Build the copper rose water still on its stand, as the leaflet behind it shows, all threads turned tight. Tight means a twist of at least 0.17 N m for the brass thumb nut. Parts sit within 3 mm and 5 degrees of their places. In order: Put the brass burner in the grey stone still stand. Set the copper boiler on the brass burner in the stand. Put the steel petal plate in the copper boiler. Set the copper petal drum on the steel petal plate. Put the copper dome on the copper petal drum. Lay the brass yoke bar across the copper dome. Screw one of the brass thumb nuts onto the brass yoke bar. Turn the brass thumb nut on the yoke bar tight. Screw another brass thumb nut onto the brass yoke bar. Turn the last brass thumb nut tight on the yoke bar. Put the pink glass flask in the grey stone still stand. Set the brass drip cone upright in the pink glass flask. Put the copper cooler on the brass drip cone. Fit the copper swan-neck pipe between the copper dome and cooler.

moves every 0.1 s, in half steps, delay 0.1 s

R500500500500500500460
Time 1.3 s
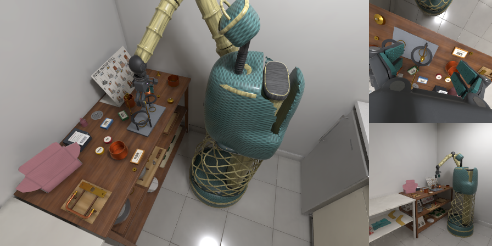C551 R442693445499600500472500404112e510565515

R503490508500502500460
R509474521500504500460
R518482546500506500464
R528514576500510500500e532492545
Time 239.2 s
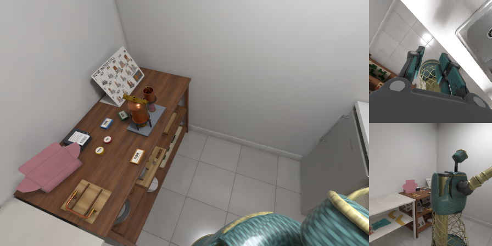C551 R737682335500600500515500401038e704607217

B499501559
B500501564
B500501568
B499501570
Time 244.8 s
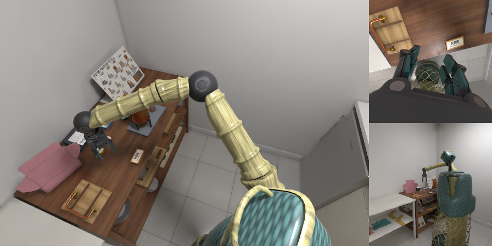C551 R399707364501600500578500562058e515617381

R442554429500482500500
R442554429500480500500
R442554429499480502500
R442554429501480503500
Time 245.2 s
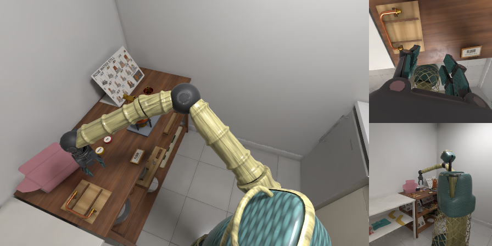C551 R384720347501600500567500574058e496628372

R442554429501482503500
R441554427499482502500
R440554429499480502500
R442554429499480502500e439546443
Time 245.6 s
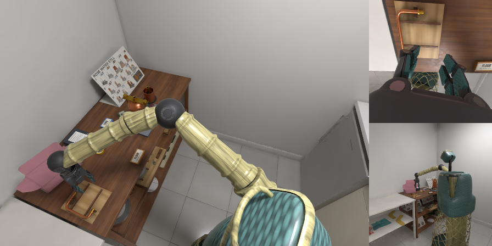C551 R371732332501600500555500583058e482639362

R444554430499482502500e439550441
R443552432501482503500
R447548438501482503500
R460538449502486501500
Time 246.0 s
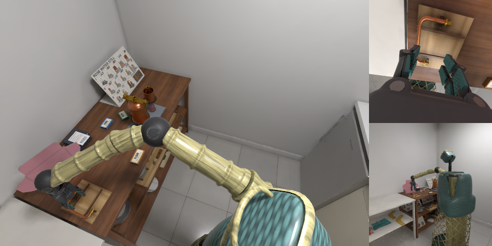C551 R361742319501600500545500589058e472647352

R473524465500492500500
R482514480499494502500
R489510489
R494506493
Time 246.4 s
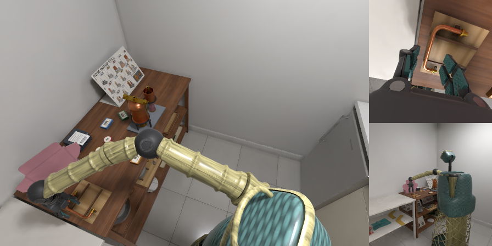C551 R355748312501600500539500592058e465656344

R497502497
R498500499
hold
hold
hold
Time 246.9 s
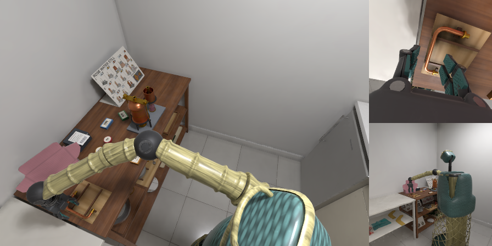C551 R354748311500600500539500592058e465657343

hold
hold
R502500501
R502500501500498500500
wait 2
R500520500500500500478
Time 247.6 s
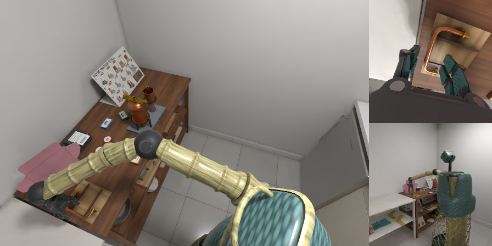C551 R354748311500600500538500592058e465656344

R500542500
R501558498
R501560498500498500500
R503548499
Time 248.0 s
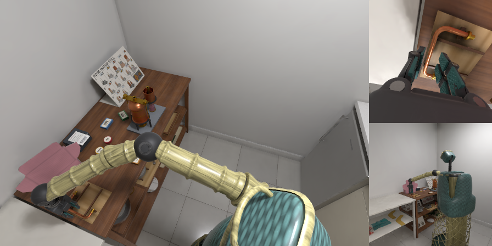C551 R354757311500600500538500593036e463663344

R502534501
R500520500
R500512500
R500508500
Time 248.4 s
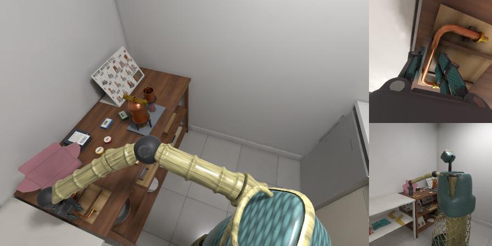C551 R354764311500600500537500593036e463666344

hold
R501502498
R501500498500500500464
hold
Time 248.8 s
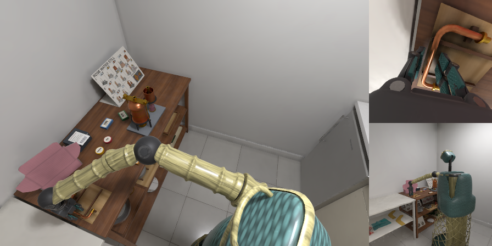C551 R354765311500600500537500593035e463667344

hold
hold
hold
hold
R500486500
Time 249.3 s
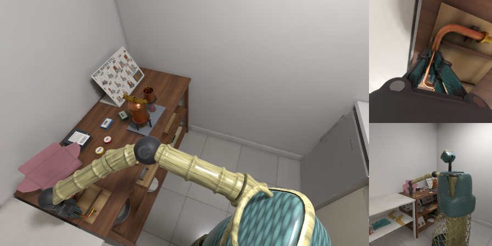C551 R354765311500600500537500593011e463667344

R500474500
R502468501
R502472501
hold
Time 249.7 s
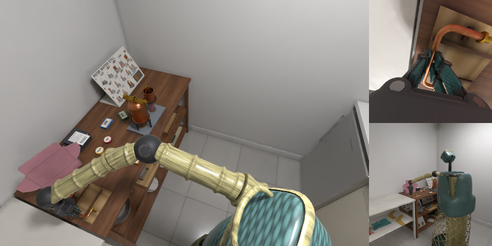C551 R355760311500600500537500593011e463663344

R500494500
hold
hold
hold
Re501512509
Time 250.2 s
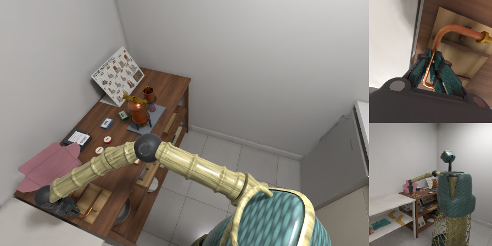C551 R355759311500600500537500593011e464663344

Re503530520
R500500500e504544527
Re506550528
Re507550526
